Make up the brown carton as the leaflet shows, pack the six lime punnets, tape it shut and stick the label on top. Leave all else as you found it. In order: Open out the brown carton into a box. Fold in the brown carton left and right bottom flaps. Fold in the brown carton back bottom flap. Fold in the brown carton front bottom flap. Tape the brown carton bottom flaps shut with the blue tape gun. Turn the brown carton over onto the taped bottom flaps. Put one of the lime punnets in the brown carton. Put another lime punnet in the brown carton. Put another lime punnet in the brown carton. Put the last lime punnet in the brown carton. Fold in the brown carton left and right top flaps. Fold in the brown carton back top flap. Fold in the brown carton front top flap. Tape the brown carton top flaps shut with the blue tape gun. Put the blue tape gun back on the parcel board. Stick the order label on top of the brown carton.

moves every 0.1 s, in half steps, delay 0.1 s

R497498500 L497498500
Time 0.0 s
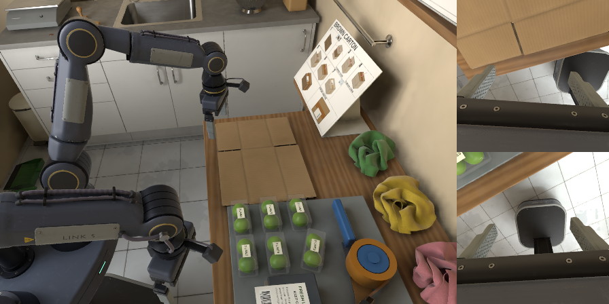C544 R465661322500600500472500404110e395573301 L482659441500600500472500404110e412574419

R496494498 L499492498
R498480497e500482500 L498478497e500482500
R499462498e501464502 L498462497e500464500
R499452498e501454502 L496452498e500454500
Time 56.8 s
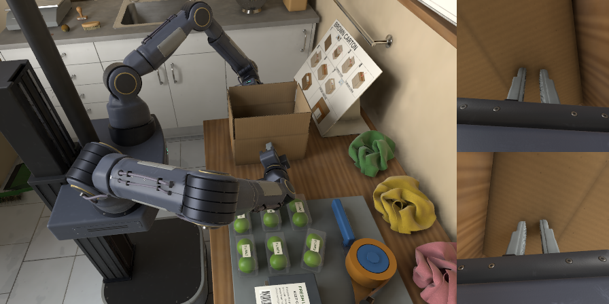C544 R525679434502521598457412520020e483613336 L521679481517522404539588527020e465604524

R499500480 L498498520
R500498474 L497498525
R499498480 L497498518
hold
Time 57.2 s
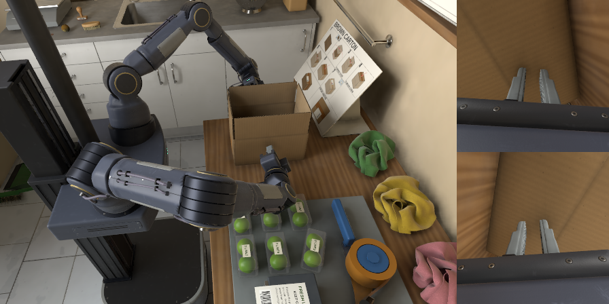C544 R525679431502522598457412521020e482612335 L521679484517522404539588527020e464604525

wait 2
R497498500
hold
R496486495496492482500 L497486502506508482500
R496464488492478448500 L496466511514522450500
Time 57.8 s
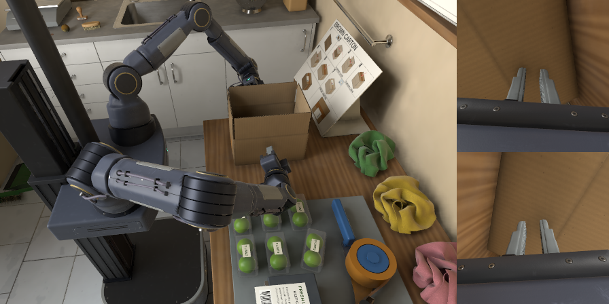C544 R525679430501523597453414521020e482611335 L521678485517523404543586528020e464604525

R495446481488466420500e479460493 L495448517523532426500
R494440477486462409500 L495444519525536416500
R496444475486462412500 L495444517525538419540
R495450478486464419500 L495448517525538422540
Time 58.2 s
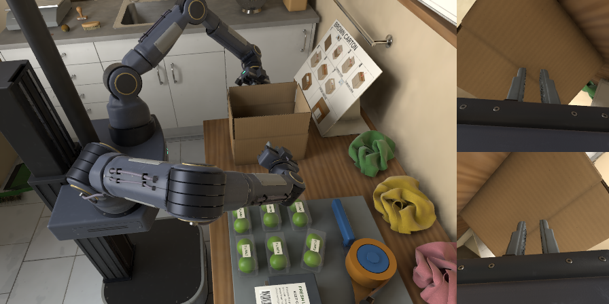C544 R524668426494533594410458509020e477601333 L520668489508532406586545523020e460597525

R495456478487462423540 L497450515523540423540
R493462475489456425540 L500454516521542424540
R491466469486448422540 L501456514520546423540
R487470464482442417540 L504456515519548421540
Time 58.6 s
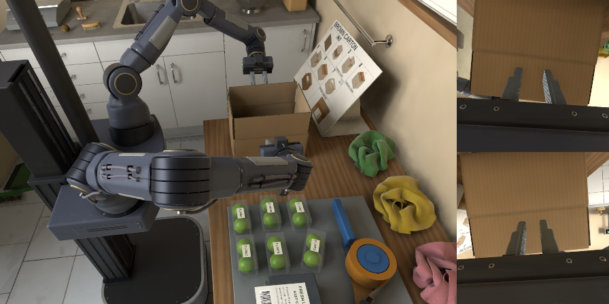C544 R523660421488547587403512480022e472594333 L520658492502544410599490497045e456590524

R487474462481436415540 L504458515521552420540
R487480462481436421500 L504460515522554421540
R490482462479438425500e480474501 L507462512521554424540
R492482461479438425500 L508462514520554425540
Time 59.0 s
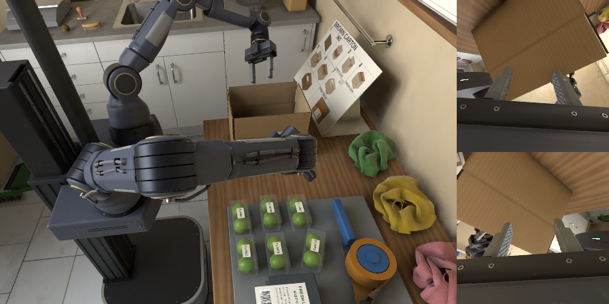C544 R521655413485567573442554438062e467587334 L522650495498558419571443458074e453586523

R493482462480440427500 L507464512518552429536
R494482464481440428500 L507466512517554435500
R494490461480434437500 L507468509519560437500
R492514455478424453500 L509468508517564438500
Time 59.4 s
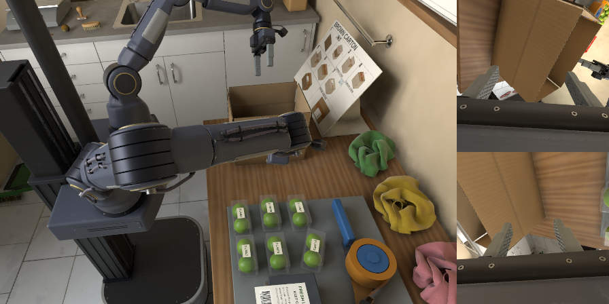C544 R520652405494582557506557418062e460580333 L524643498498569428515429431101e451583522

R491532451477418467500 L509468508517568441500
R490538449475414472500 L510468510520574441500
R490534449475416472500 L509468508520576441500
R491534451475416472500e517516502 L509468508521580443500
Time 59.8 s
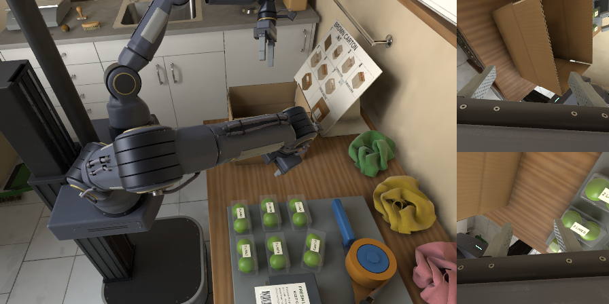C544 R519659395486592535563536431062e463583333 L526637500495580440451445432110e452583520

R494534451475418472500 L507470509522580447500
R497536448473418473500 L512472508521578450500
R499534450473418473500 L512472508521576450500
R499534450475414472500 L512470508523578449500
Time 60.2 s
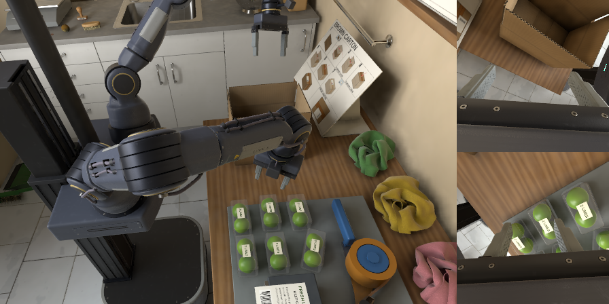C544 R519667384491599510597511476062e464584333 L529631502497589455407481468110e452581517

R499524460481434479500 L509476505517560461500
R499510480491468489500 L504488502508530481500
R499502496496492495500
hold
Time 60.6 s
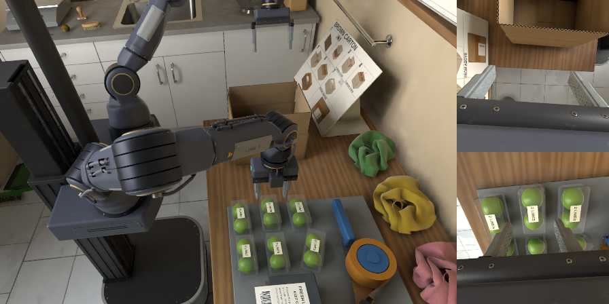C544 R519670379500600500600500506062e462583332 L530628502502593462400500494110e451579516

R497498500
hold
hold
R499498498
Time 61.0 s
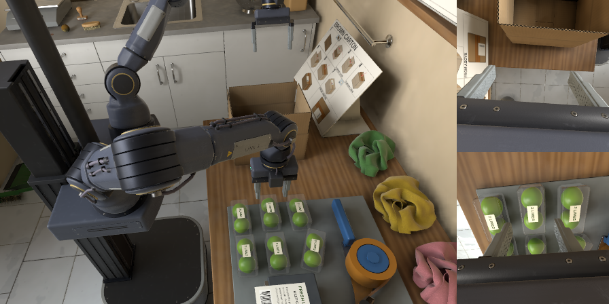C544 R519670379500600500600500505062e462583333 L530628503502593462400500494110e451579516

hold
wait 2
R497534500e516522495
R497566500e528536493
R497574500
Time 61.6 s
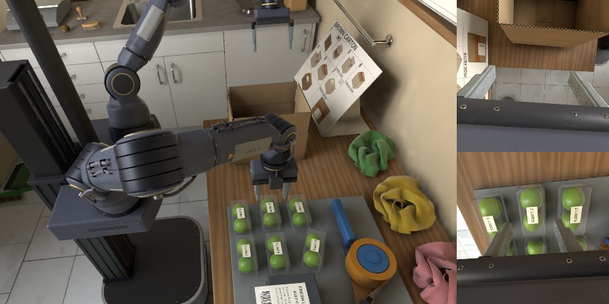C544 R519677379500600500600500505062e465586332 L530628503502593462400500494110e451579516

R498558501 L499498498
R496550501
R497548500
R499530498
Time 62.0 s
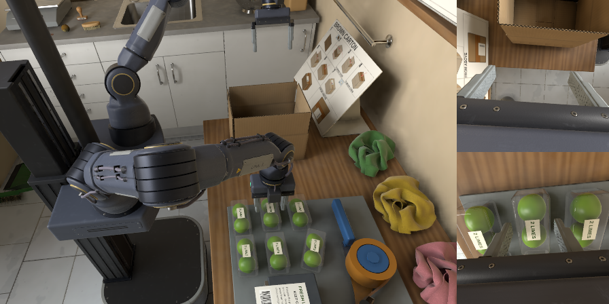C544 R519688379500600500600500505062e469591332 L530628502502593462400500494110e451579516

hold
hold
R497496500500500500484
R498498501
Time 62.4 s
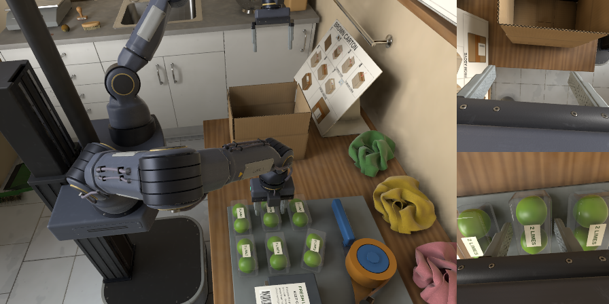C544 R519690379500600500600500505062e470592332 L530628502502593462400500494110e451579516

hold
hold
R499500498
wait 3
R497456500
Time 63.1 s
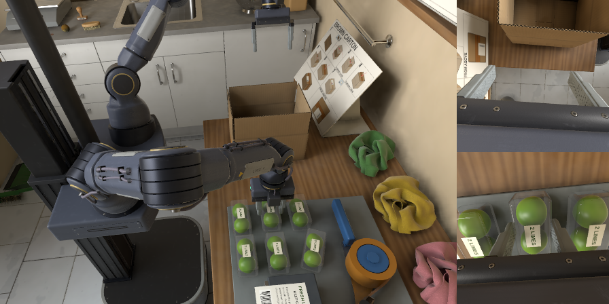C544 R519690379500600500600500505052e470592332 L530628503502593462400500494110e451579516

R497412500
R498386501e462454500
R497390505
R495394532
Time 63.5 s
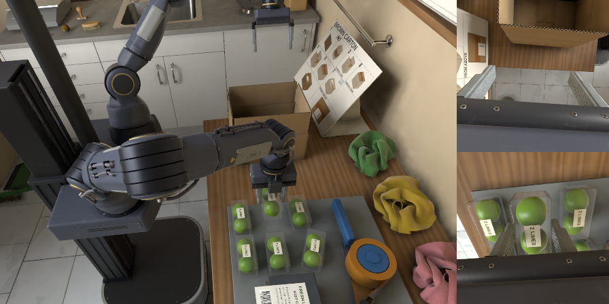C544 R519670379500600500600500505052e463583332 L530628502502593462400500494110e451579516

R491398566
R489402583500498500500
R488402584
R488402584e515486544
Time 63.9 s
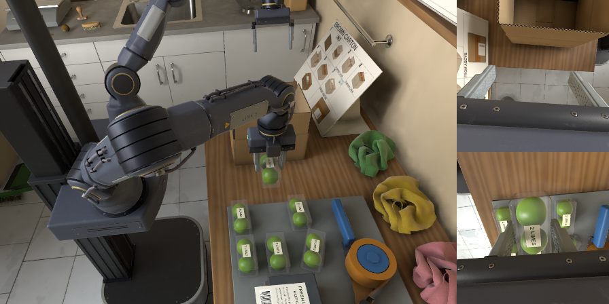C544 R517650394500600500600500506052e462577340 L530628503502593462400500494110e451579516

R487406587
R488424594
R488444604
R487470615
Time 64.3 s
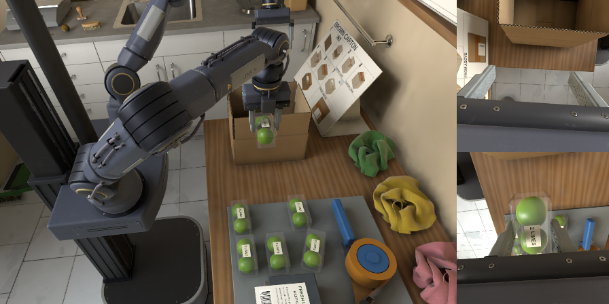C544 R515634414500600500600500506052e466575352 L530628503502593462400500494110e451579516

R486488621500498500500
R486498624e543524593
R485498629e538526603
R486498626e528526606
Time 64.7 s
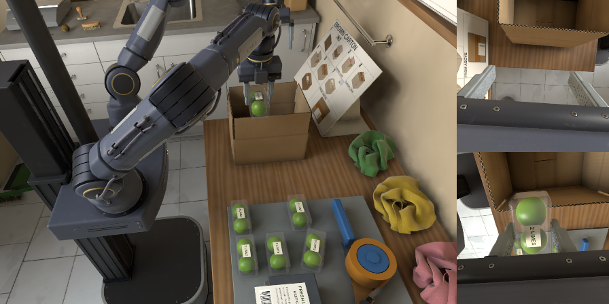C544 R512632440499600499600501507052e475579372 L530628503502593462400500494110e451579516

R485498619e518526606
R489500576
hold
hold
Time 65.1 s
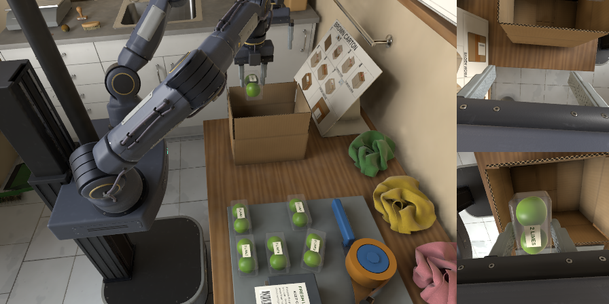C544 R511632457500600499600500507052e477582387 L530628503502593462400500494110e451579516

hold
hold
hold
R494548505500500503500
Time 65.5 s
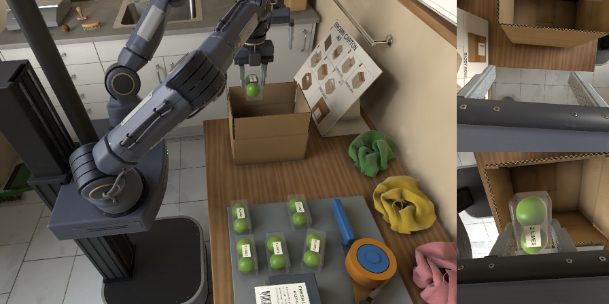C544 R511632456500600500600500507052e477582386 L530628503502593462400500494110e451579516

R489600512501500504500
R486626514499498506500
R484622512499498506500
R484624512499500506500e533554512
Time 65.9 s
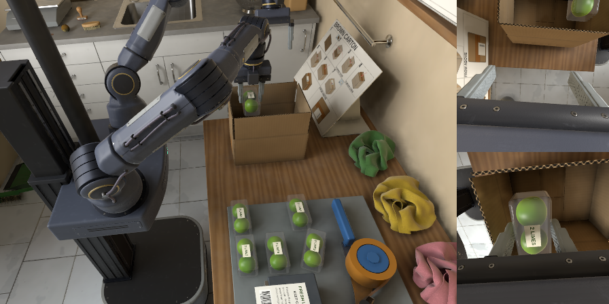C544 R508655460496600499600504508052e482589387 L530628503502593462400500494110e451579516

R486624511501500504500e533558512
R486622508501500504500e530558512
R487614503e524554511
R489594499
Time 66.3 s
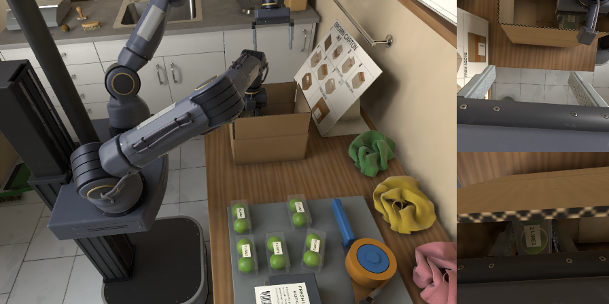C544 R506681462493600499599507507052e488601390 L530628503502593462400500494110e451579516

R492568499502498499510
R496534498502498499508
R496514498
hold
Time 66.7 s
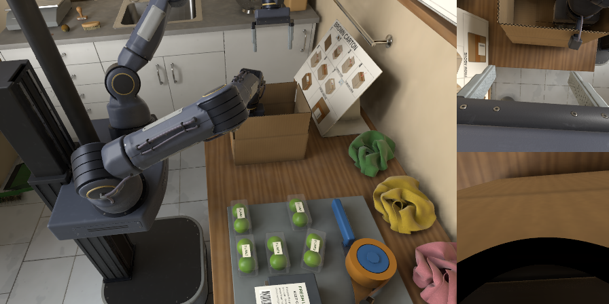C544 R505691462493600499599507508052e489605391 L530628503502593462400500494110e451579516

hold
hold
hold
hold
R503448498
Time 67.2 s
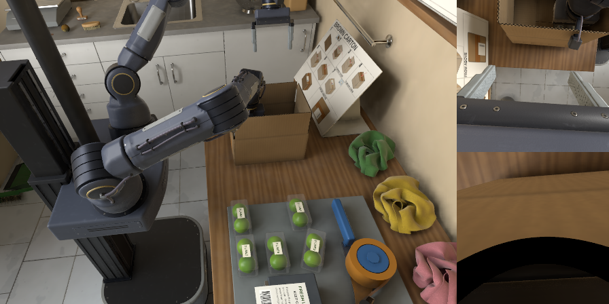C544 R505690462493600499599507508060e489605391 L530628503502593462400500494110e451579516

R508398497
R511372494500500497500
R510376487500500497500e479452483
R512374483501500494500e477454480
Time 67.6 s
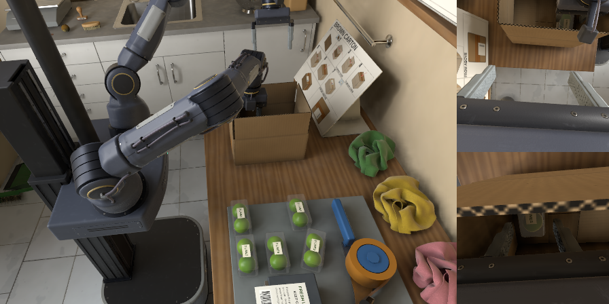C544 R507667461495600500599505509060e485594388 L530628503502593462400500494110e451579516

R514380479501502494500
R513378477499500493500
R513386472499500493503
R515430442
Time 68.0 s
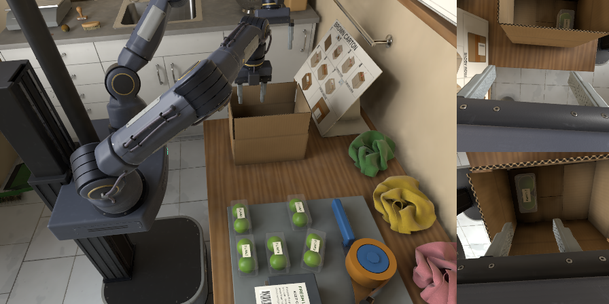C544 R510643456500600500600501508060e479584384 L530628503502593462400500494110e451579516

R518476407e491482425
R519502385e492488407
R519504383e485488407
R517504389e478490418
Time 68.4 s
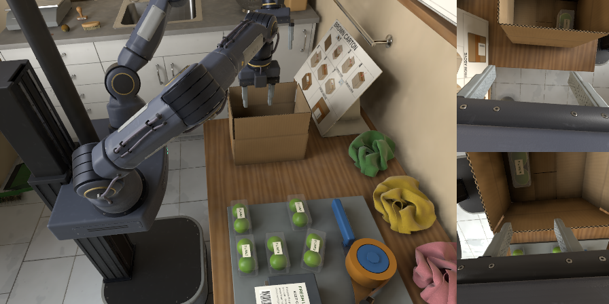C544 R515640436500600500600500508063e476581367 L531628502502593462400500494110e451579516

R518510388500502500500e476494422
R531530388
R544554391
R550568396
